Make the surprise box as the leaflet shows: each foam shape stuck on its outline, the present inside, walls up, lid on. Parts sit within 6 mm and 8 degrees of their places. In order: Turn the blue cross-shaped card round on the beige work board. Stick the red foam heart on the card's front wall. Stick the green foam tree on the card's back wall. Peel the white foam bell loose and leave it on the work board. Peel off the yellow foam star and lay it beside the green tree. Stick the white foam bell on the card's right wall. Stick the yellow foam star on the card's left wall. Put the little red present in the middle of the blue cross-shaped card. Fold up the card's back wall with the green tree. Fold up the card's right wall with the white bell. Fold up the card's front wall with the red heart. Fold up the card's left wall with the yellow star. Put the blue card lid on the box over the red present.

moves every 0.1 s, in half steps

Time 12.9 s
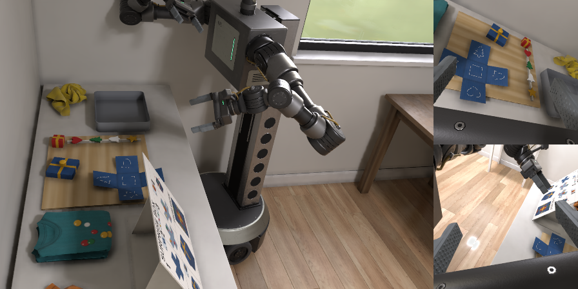C535 R493645655550533420433456440110e422664736 L501686556409542502488469594110e616688552

hold
B500500505
B500500516
B500500533
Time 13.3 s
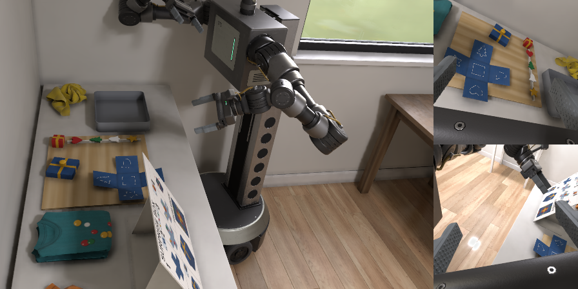C535 R493645654551533421434456439110e421664733 L503685555409542501486469594110e618688553

L504500499 B500500548
B500500560
R503500498 L504500499 B500500568
B500500572
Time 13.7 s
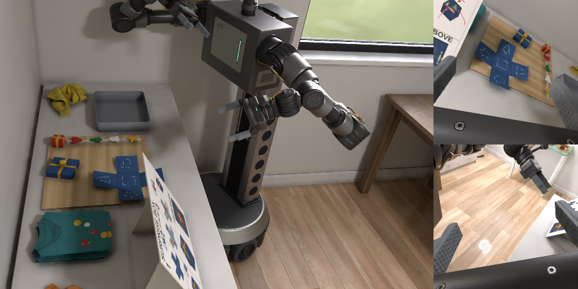C535 R503645642565533432447456428110e417664710 L532686547411542483468469590110e641688565

L502500499 B500500569
B500500564
B500500554
L496498502 B500500543
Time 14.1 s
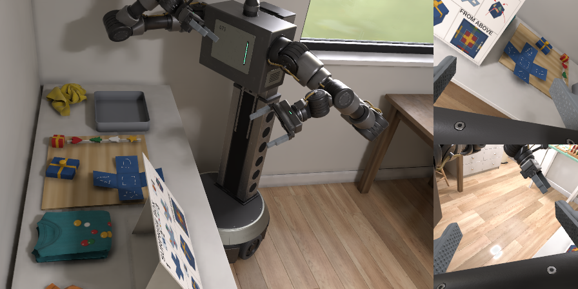C535 R512645633576533444459456420110e417664682 L557686544415542469454469583110e665688583

B500500526
B501500511
L494500502 B509500501
R496500501 B522500499
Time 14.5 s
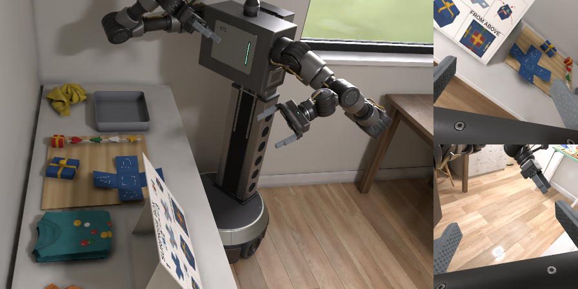C535 R515644630578533447463456418110e417664675 L562685543416542465450469581110e669688587

L494502496 B536500499
B547500500
B556500500
B561500500
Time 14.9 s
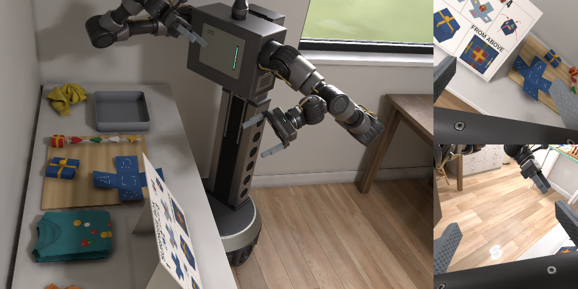C535 R500645614578533447463456418110e404664661 L548686527416542465450469581110e657688573

B562500500
R498500501 B558500500
B551500500
B539500500
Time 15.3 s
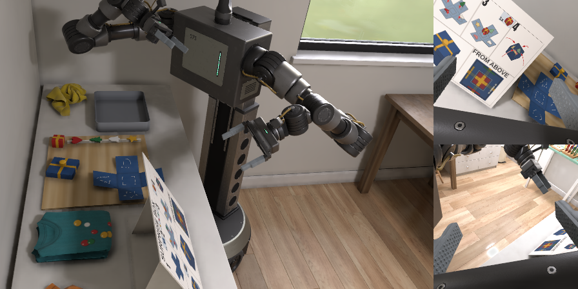C535 R485645597578533447463457418110e388664643 L534686510417542465450469581110e641688554

B526500500
B512500500
hold
hold
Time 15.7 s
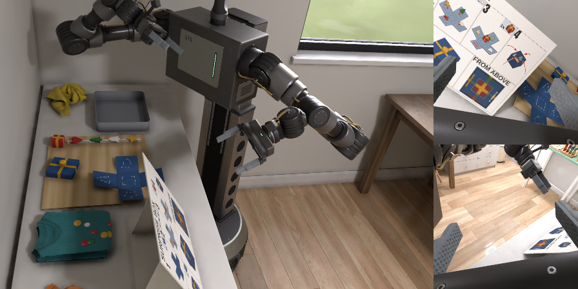C535 R482645593578533447463456418110e384664637 L530686506416542465450469581110e636688549

hold
hold
hold
hold
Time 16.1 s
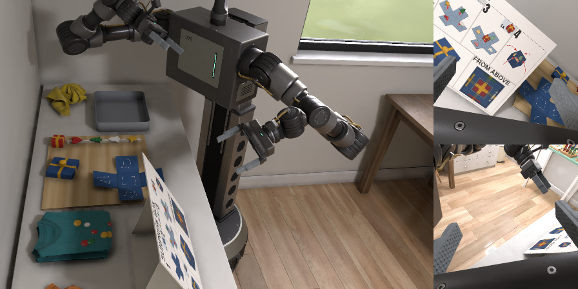C535 R481645592578533447463456418110e384664637 L529686505416542465450469581110e636688549

hold
hold
R500494500 L500494500
R499486498e500484500 L500486500e500486500
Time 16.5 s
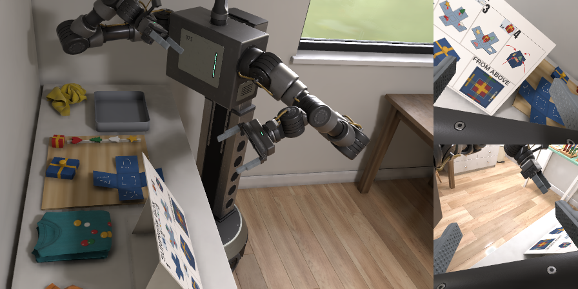C535 R482644593578533447463456418110e384664637 L530685506416542465450469581110e636688549

R500472500e500472500 L500472500e500472500
R501460502e500462500 L501460502e500460500
R501452502e500454500 L501452502e499454496
R500448500e500448500 L500448500e499450496
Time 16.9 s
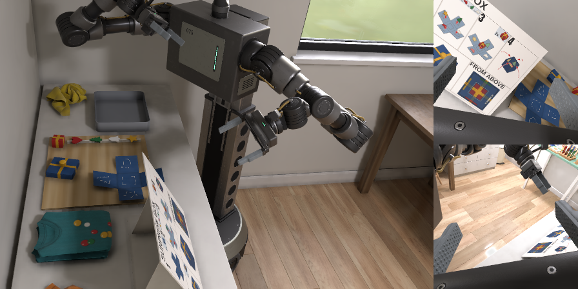C535 R482637593578533447463456418110e384656637 L530678506416542465450469581110e636680549

R498452501e500452500 L499450498e499452498
R498454501e500454500 L500454500e500454500
R501460502e500460500 L499460503e501460502
R501458502e500458500 L499458503e500458500
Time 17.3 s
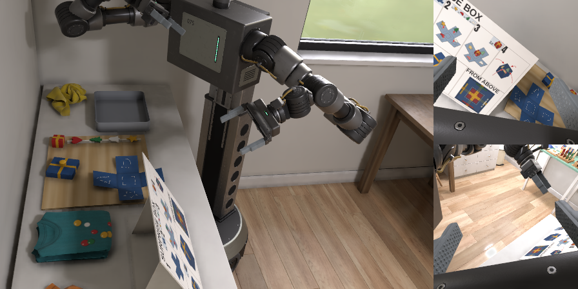C535 R482627593578533447463456418110e384646637 L530668506416542465450469581110e636671548

R500456500e500456500 L500456500e500456500
R500454500e500454500 L500454500e500456500
R500454500e500454500 L500454500e500454500
R500456500e500456500 L500456500e500456500
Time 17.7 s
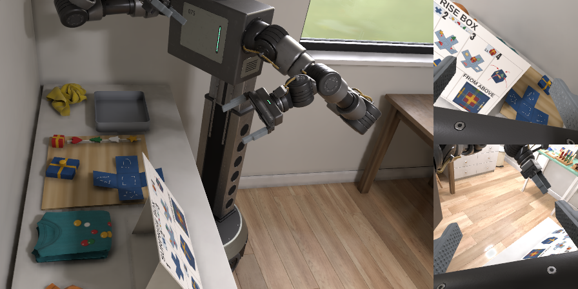C535 R482617593578533447463456418110e384637637 L530658506416542465450469581110e636662548

R500458500e500460500 L500458500e500458500
R500458500e500460500 L500458500e500458500
R500460500e500460500 L500460500e500460500
R500460500e500460500 L500460500e500460500
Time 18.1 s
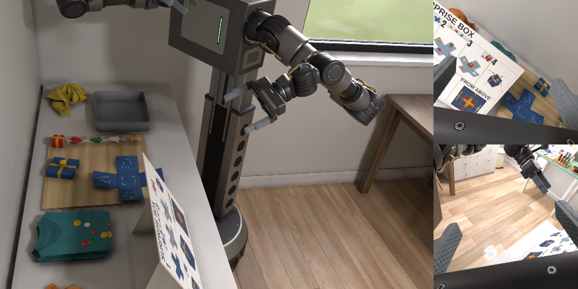C535 R482609593578533447463456418110e384629637 L530649506416542465450469581110e636653548

R501460502e500460500 L500460500e500460500
R501462502e500462500 L501460502e501460502
R500460500e500460500 L499460503e500460500
R500462500e500462500 L498462501e498462501
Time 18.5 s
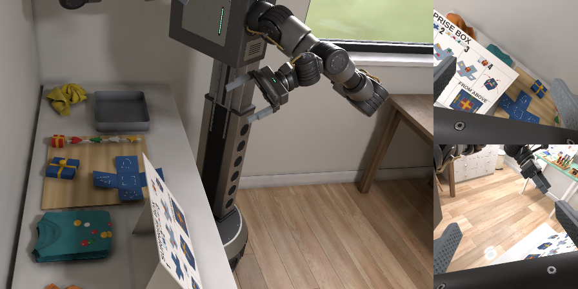C535 R482601593578533447463456418110e384620637 L530642506416542465450469581110e636645548

R498470501e501470502 L500470500e500468506
R498482501 L500482500
hold
R500500500 L500500500
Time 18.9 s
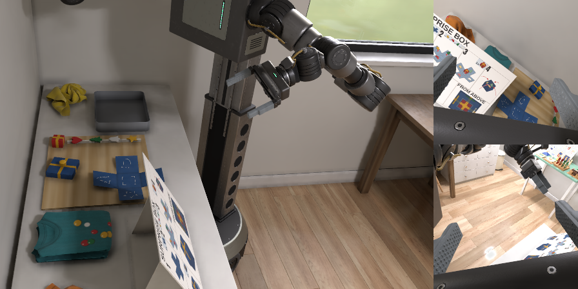C535 R482598593578533447463456418110e384617637 L530638506416542465450469581110e636641549

hold
hold
hold
R508498472506498487487
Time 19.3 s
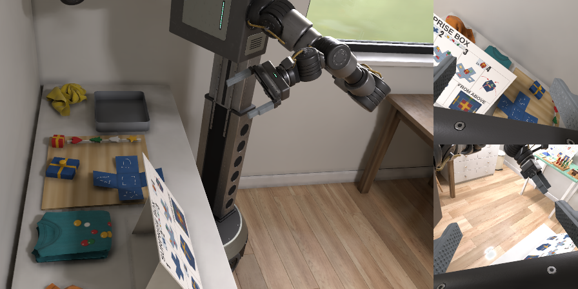C535 R482597592578533447463457418110e384617637 L530638506416542465450469581110e636641549

R513496443515498474500
R513502418521500466500
R510512406521502468500
R505524398519506469500
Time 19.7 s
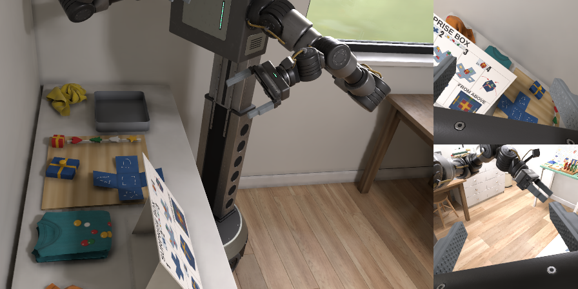C535 R484599575585522451456478413097e391629630 L530638505416542465450469581110e636640549

R499534399518510471500
R493544401517514474500
R490554404516514478500
R490562409515516481500
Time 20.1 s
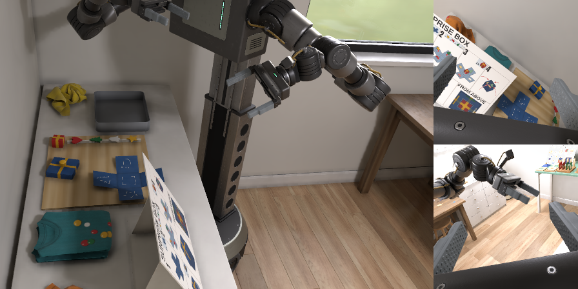C535 R483608555584513447446497416097e399643626 L530638506416542465450469581110e636640549

R488572409515518482500
R488576416515518487500
R486580425513518489500
R486586429514518491500
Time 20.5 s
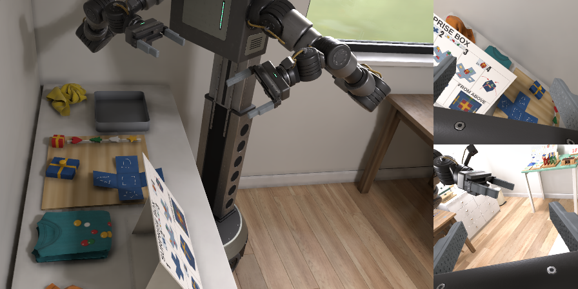C535 R481622540579511439438509422097e407653626 L530638506416542465450469581110e636640549

R484592436515518493500
R483596440513520496500e534544508
R482600445514520498500e535544510
R484604451513518500500
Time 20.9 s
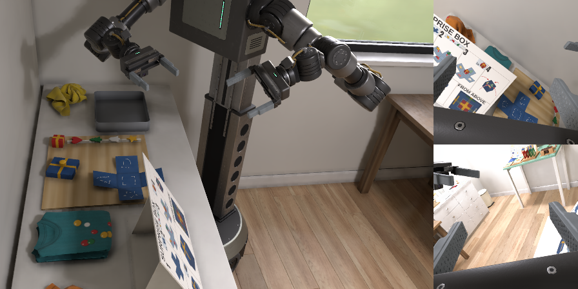C535 R477644526570515430428520433097e413662627 L530638506416542465450469581110e636640549

R484604457513518502500
R482606464513518502500
R482610470512518505500
R480610477513518506500
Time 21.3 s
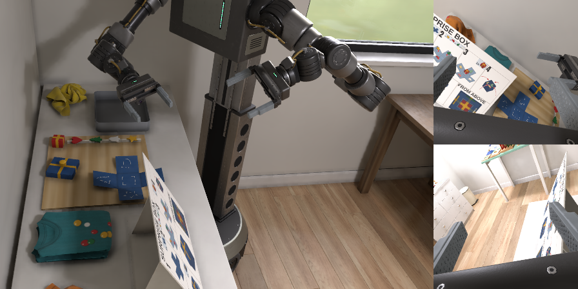C535 R474667519561523424421524444097e418669629 L530638506416542465450469581110e636640549

R479610481513518506500
R481614487511516509500e526534517
R480614492512516511500e527532519
R480614498513516513500e525530519
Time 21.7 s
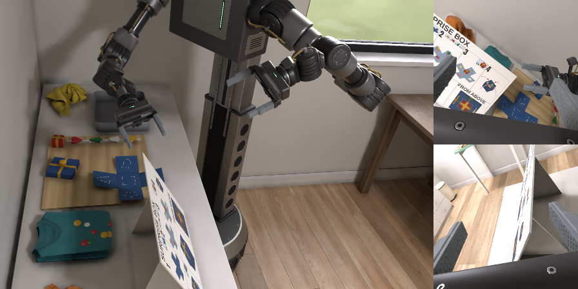C535 R470687516551532420414523454097e423675632 L530638506416542465450469581110e636640549

R478612503511516513500
R476614510511514513500
R475614514511514515500
R475614521510512518500
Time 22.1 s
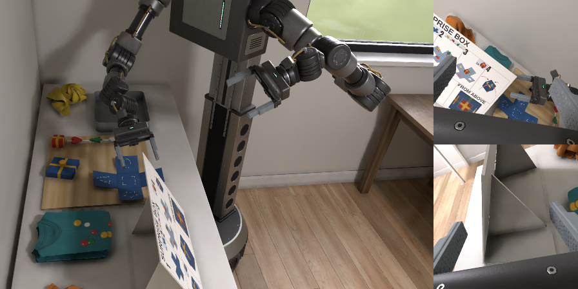C535 R466711518540543419408518465097e427680636 L530638506416542465450469581110e636640549

R476610523510512518500
R475610527510512518500
R475604527508510518500e525522519
R478598528507508517500
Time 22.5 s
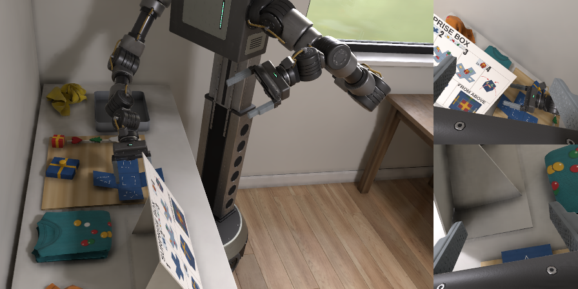C535 R461733523527552419404508473097e431685640 L530638506416542465450469581110e636640549

R481586525507506515500
R483576520504504511500
R488562514503504510500
R494536508
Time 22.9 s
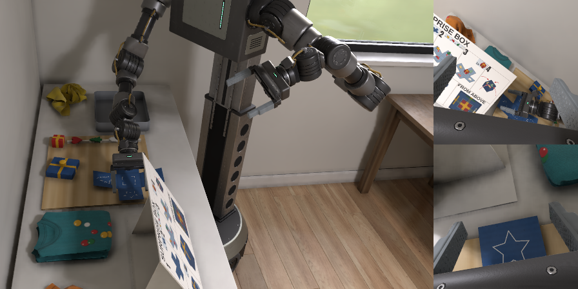C535 R457749527520557420403500476097e435687641 L530638506416542465450469581110e636640549

R499512504
hold
hold
hold
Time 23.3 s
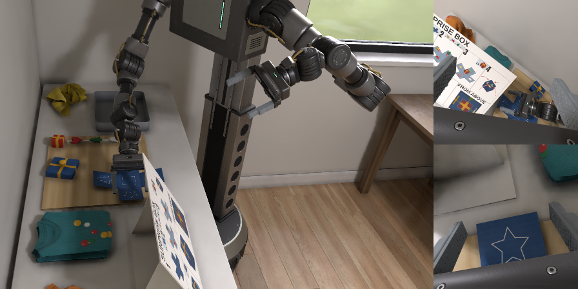C535 R457750527519557420403500476097e435687641 L530638506416542465450469581110e636640549

R504512494
R509526489
R510528491
R503520497
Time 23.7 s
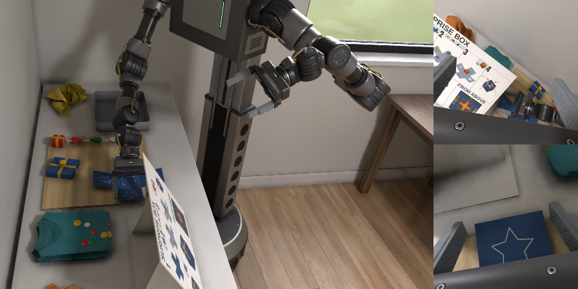C535 R459755526519557420403500476097e439686637 L530638506416542465450469581110e636640549

R498512501
R498508501
hold
hold
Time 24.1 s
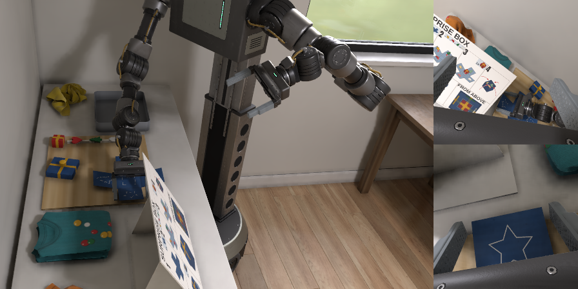C535 R458756526519557420403500476097e440686636 L530638506416542465450469581110e636640549

hold
R501500502500500500482
hold
hold
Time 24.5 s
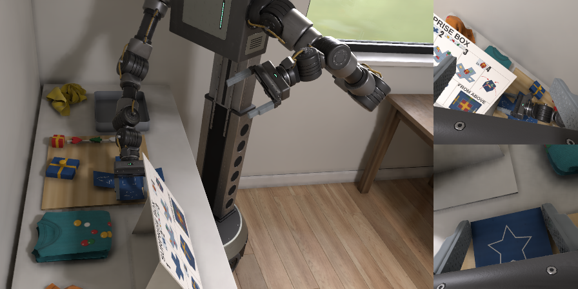C535 R458756526519557420403500476082e440686637 L530638506416542465450469581110e636640549

hold
hold
Re490494495
hold
Re480488490
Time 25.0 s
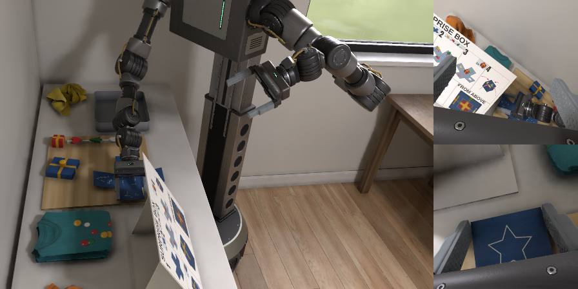C535 R459756526519557420403500476082e439685636 L530638506416542465450469581110e636640549

hold
R490498501500506500500e482490495
R478500503500514500500
R464500505500524500500
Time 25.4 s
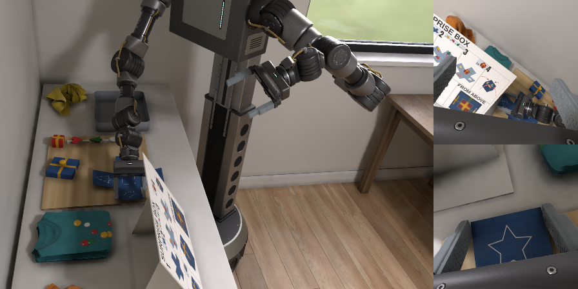C535 R457756526517557420402500479082e435684635 L530638506416542465450469581110e636640549

R458500507500530500500
R454498508500534500500
R451498512500534500500
R452500513500534500500
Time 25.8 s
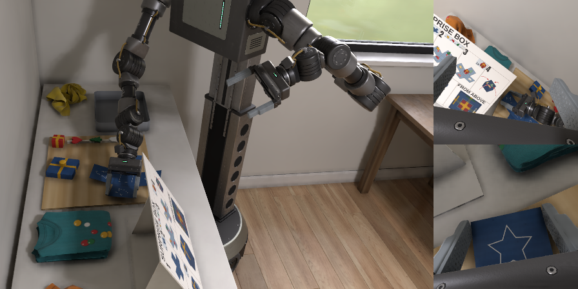C535 R447756528498558418400500503082e436687640 L530638506416542465450469581110e636640549

R452500515500534500500
R455500517498534501500
R454500519500534500500
R454500521500534500500
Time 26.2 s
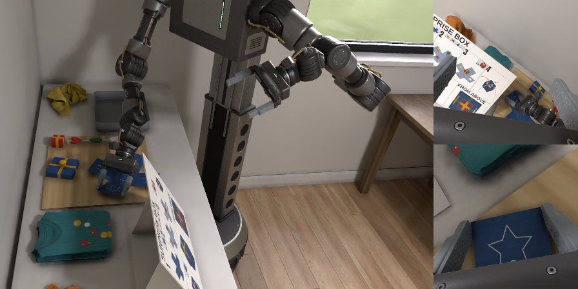C535 R439756531481557420403500524082e439689643 L530638506416542465450469581110e636640549

R455500523501534502500
R456500527501534502500
R456498527500534500500
R459500528500534500500
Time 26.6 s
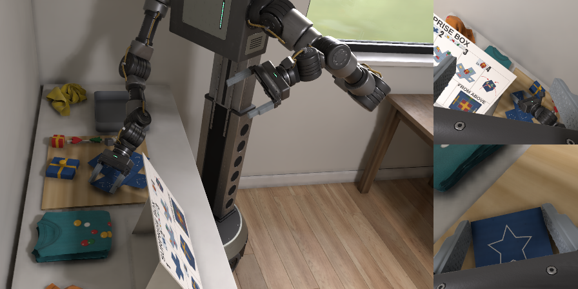C535 R429756536460558429413500549082e442691644 L530638506416542465450469581110e636640549

R459500530500534500500
R460498532500534500500
R460498534501534502500
R461500536501534502500
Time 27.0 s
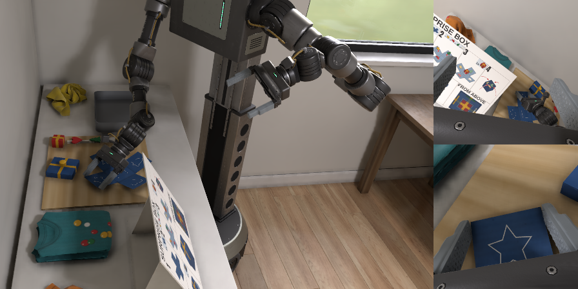C535 R421756542446558438425500566082e445691643 L530638506416542465450469581110e636640549

R465500536500534500500
R471500533500528500500
R477500526500522500500
R487500517500514500500
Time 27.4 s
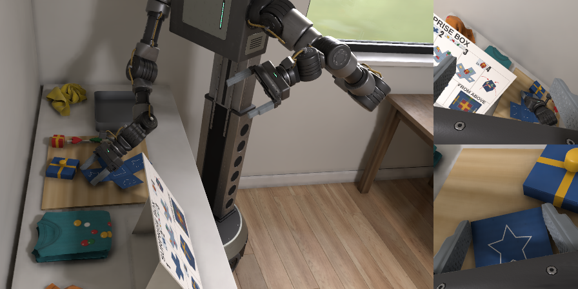C535 R414756549433558452442500581082e449691641 L530638506416542465450469581110e636640549

R494500506500506500510
R499500503
hold
hold
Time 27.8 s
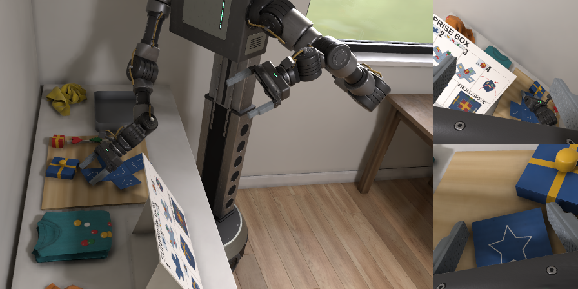C535 R413756550432558454444500583092e449691641 L530638506416542465450469581110e636640549

hold
hold
R500486500
R500472500
R500462500
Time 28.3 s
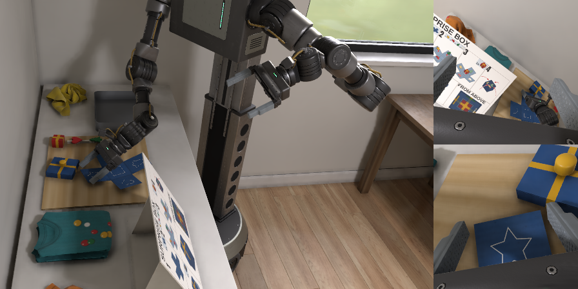C535 R413753550432558454444500583092e448691642 L530638506416542465450469581110e636640549

R499458503500500500461
R492458515506502492500
R489462531512506484500
R482470548515508476500
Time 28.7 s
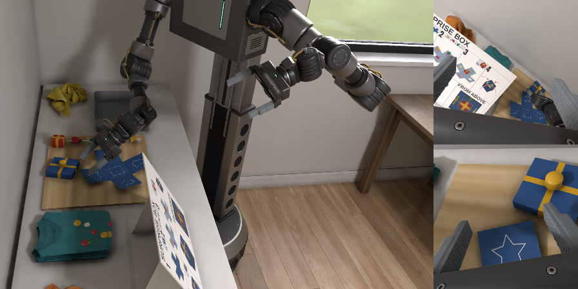C535 R412745553435563458445500584077e441692646 L530638506416542465450469581110e636640549

R479480559517510469500e465508543
R471488574519512467500
R467492586519514469500e460508557
R460494599515516476500
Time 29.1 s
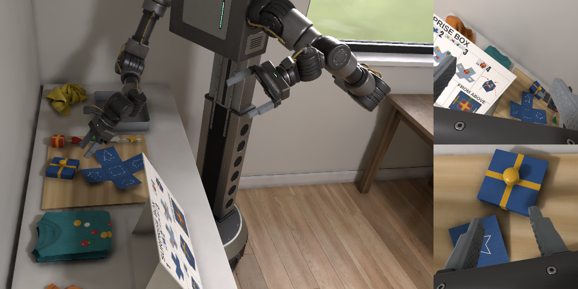C535 R408742565446579469451501587053e433693657 L530638506416542465450469581110e636640549

R455498607510518484500
R451504610501520497500
R450508606495520510500
R452512593492516521500
